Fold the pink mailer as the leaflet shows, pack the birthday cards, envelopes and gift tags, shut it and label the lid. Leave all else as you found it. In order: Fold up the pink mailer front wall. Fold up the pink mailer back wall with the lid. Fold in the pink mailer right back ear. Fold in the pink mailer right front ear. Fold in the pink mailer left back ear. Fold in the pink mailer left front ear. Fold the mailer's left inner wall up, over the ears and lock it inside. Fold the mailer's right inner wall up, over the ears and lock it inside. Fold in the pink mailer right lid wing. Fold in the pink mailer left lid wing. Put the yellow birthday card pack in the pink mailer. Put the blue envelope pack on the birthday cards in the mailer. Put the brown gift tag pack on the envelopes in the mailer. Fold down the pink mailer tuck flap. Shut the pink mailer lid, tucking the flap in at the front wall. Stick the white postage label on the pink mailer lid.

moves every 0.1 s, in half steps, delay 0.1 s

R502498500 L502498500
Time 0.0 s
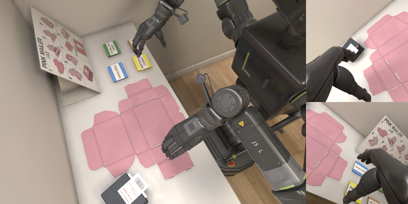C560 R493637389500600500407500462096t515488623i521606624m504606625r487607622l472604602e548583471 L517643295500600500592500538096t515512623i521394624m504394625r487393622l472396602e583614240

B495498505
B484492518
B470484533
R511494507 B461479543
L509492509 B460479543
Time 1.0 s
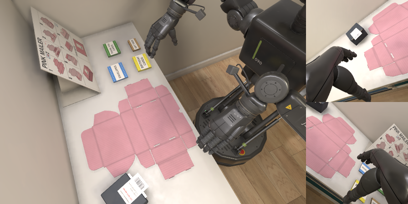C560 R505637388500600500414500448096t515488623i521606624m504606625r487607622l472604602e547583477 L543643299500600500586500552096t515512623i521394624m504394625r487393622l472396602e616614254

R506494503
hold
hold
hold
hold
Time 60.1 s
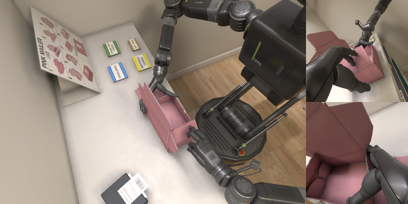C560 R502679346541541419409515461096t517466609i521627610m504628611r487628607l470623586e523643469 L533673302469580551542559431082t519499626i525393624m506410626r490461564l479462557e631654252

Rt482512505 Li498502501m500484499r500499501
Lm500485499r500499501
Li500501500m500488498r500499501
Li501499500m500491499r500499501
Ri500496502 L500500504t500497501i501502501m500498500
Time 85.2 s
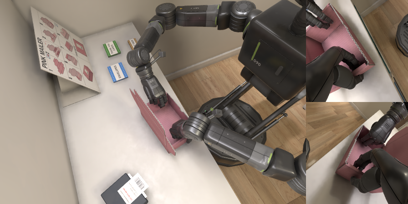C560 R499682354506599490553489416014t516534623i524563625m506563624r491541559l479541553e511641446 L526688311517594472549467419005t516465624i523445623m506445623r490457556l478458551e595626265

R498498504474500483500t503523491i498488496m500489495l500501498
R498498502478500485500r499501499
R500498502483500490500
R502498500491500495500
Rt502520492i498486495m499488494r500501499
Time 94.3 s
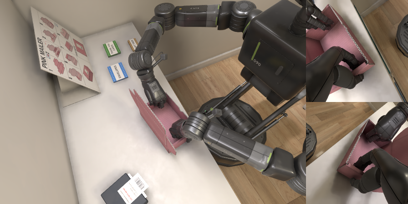C560 R498684354496600505555506417012t515529624i524556625m506557625r490543556l478542551e510638442 L526688311517594472549467419005t517464624i523445624m507444623r490457556l478458551e594626266

R502490498504500502500i500515500r500499503l500499504
R502472500498500500500t500496500i500509500r500498506l501499503
R502454500493500495500r500499504l501499506 Lt502479492i499508497m499508496
R500438502491500493500r500500504 L506502499498498498500t501493498i499503499m500503499
R500434502493498493500r500500502l501499504 L506500501498494498500t500501500i500499500m500499500
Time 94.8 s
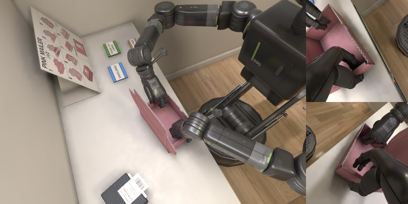C560 R498677354497600503555504417036t515521624i524572625m506572625r490541562l478539556e510636442 L526688311517594472549467419005t516465624i523445624m507444623r490457556l478458551e594626265

R502442500494500497500r500500502l500500502 L504498502t500501500m500498500
R502460500498502498500 L504494502t500501500i500498500m500497500
R497476508501512490500r500500501l500500501 L502490500500500500500t500501499i500497500m500497500
R490484513500524482500r500499501 L502488500502500502500t500506500i500493501m500494501r500501501l500501501
R486492516501530478500e506500521 L502486500504500504500t499513500i501484501m500488502r500503503l500502504
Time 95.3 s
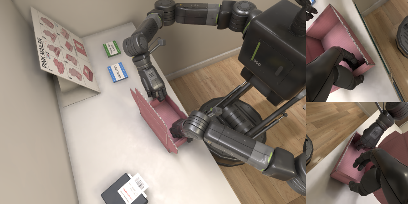C560 R498666355504600500551498414036t515521624i524572625m506572625r490541565l478539560e510633443 L527687311518594472551467420011t516468624i523441624m507441623r490457556l478458551e594626265

R486494516501530476500e506498521 L502484500507500505500t499510500i501487501r500502507l500501503
R486492516501530476500 L504482496511500507500i501493501m500493501l501502503
R488492515501530478500i500501500m500501500 L504484496515500510500m500497501l501502503
R488492517501532478500 L505480495519500512500r500500502l501501503
R488492517499530478500 L507480495519500512500r500500502
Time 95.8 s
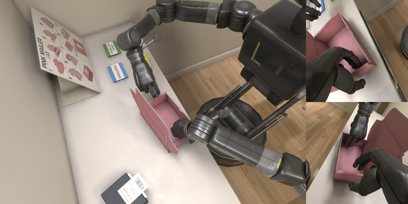C560 R494664359525597496523490403036t515521624i524572625m506572625r490540566l478539560e511634449 L527683312512598481552478418035t515479624i524428625m507429625r490460563l478462557e599626262

R488492517499530478500 L507472495519500512500r500500502
R488492517501530478500t500499500 L505460495519500512500r500500502l501500501e530502481
R488492519501530478500 L505448495517500510500l500500501e526494485
R488494517501530478500 L504440496513500508500e517490490
R488494519501530476500 L504446498507500505500l500499501e506488497
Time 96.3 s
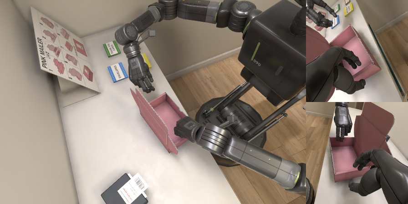C560 R491662364543589484490488401037t515521624i524573625m506573625r490540566l478539560e515635457 L527671311501600499554498416035t515479624i524428626m507428625r490460566l478462559e607627257

R488494519501530478500i500501500m500501500 L502462504504498502500t500502500i500497500m499497500e498486502
R488492519501530478500 L490480519500486500500
R490492517501530478500 L482496536500472500500i500497500m500497500
R488492519499530478500 L474500545500464500500t500504501i500497500m500496500
R488494519499530478500t500499500 L474502547500462500500t500503501m500497500
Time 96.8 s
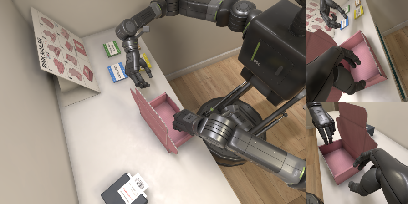C560 R488660368554579472464492407038t515521624i524574625m506574625r490540566l478539560e518635463 L524666316500600500565500424040t515481624i524425626m506425625r490460566l478461559e606624258

R484496512499530476500 L474502547500462500500t500505500i500495500m500495500
R479496504497528477500 L476502546500462500500t500501500i500498500m500499500e469470525
R465500488492528479500 L476502546500462502500t500505500i500495500m500495500e466464530
R453504470486526478500 L479502544500466502500i500496500
R444508459482524480500 L487500529502478502500
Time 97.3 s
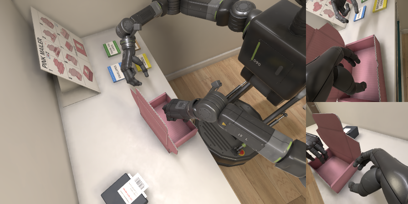C560 R481659368560565453440498420039t515520624i524574625m506574625r490540566l478539560e520636467 L517667329500600499587500450052t515487625i524419626m506419625r490460566l478461560e598616264

R439510453480526480500e481522459
R437508450480526482500e481522455
R437508450480526482500
R439508453480526482500
R443510455482526482500e488546444
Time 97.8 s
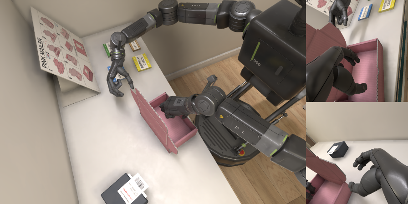C560 R463662355557543430423498437039t515520624i524574625m506574625r490540566l478539560e515642456 L516668331500600500590500456056t515489625i524417626m506417625r490460566l479461560e595615266

R465506472489516489500
R489502489
hold
hold
hold
